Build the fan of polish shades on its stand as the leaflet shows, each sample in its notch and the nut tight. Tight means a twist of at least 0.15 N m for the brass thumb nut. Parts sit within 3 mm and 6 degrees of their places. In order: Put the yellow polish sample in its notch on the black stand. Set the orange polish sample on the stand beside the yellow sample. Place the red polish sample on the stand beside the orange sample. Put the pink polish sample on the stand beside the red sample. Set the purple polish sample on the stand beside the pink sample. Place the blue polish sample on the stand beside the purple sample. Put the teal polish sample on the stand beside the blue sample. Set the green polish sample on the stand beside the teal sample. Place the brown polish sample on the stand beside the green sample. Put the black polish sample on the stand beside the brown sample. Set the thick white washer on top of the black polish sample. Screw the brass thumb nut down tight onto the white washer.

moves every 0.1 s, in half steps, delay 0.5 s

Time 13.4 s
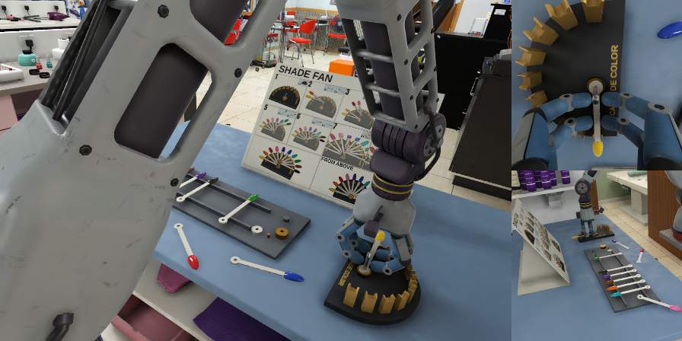C528 R562599363500600500415500553013t518486630i518515630m482514631r482486631e509469321

R500452500
R491452505
R479454512
R455468527
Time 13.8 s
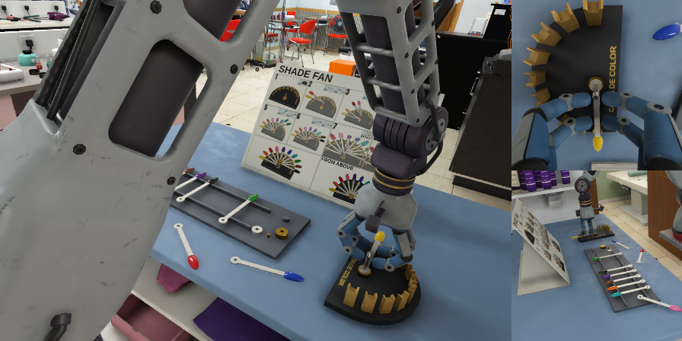C528 R562595363500600500415500553013t518485631i518515631m482514631r482486631e507468320

R430484540
R406498552
R394502560500502500500
R386506563
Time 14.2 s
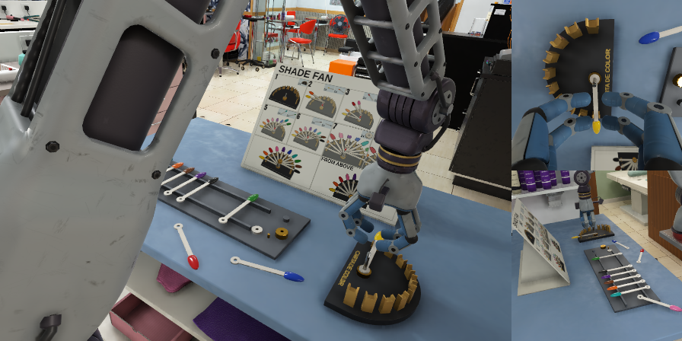C528 R560585364500600500415500553013t518485631i518515631m482514631r482486631e502464317

R385506565
R385506565
R385506565
R385506565500502503500
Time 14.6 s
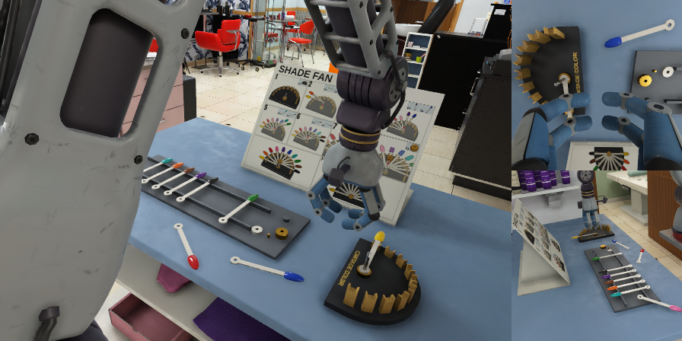C528 R542584374501600500415501553013t518485631i518515631m482514631r482486631e493462319

R383508566
R383506566
R385504565
R385506565501502502500
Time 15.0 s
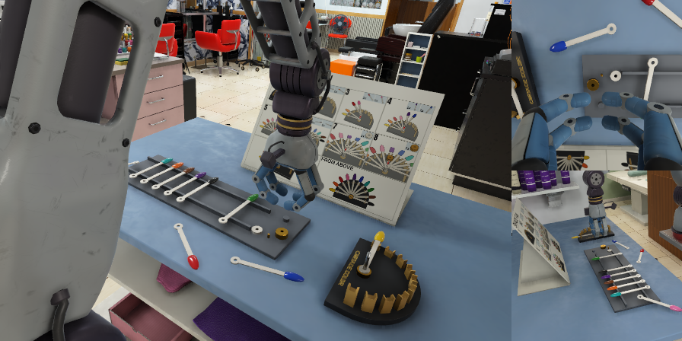C528 R518585388501600500416501554013t518485631i518515631m482514631r482486631e484461324

R386508566
R385506565
R385506565
R392506561
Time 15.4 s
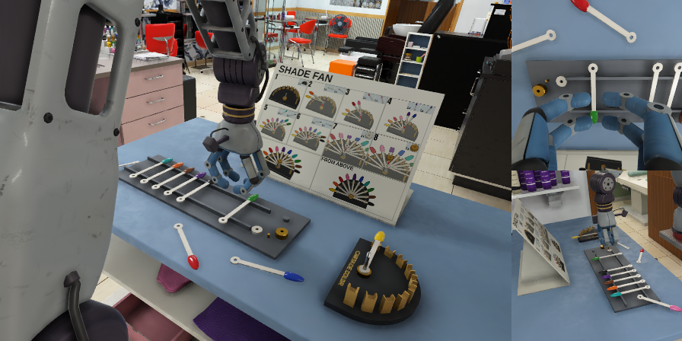C528 R494586401501600500416501554013t518485631i518515631m482514631r482486631e475463331

R403506555
R419508547501502502500
R433514538
R456520526
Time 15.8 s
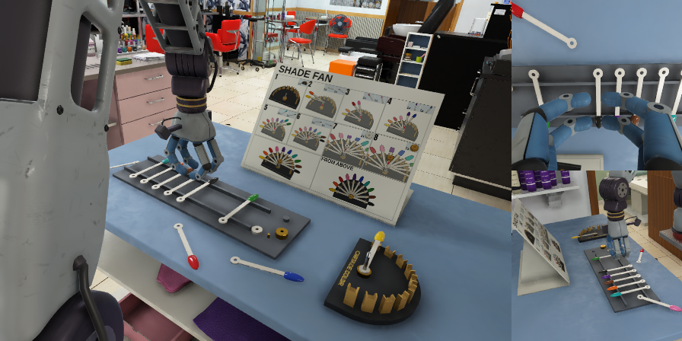C528 R470587415501600500417501555013t518485631i518515631m482514631r482486631e466467340

R477522514
R493518504
hold
hold
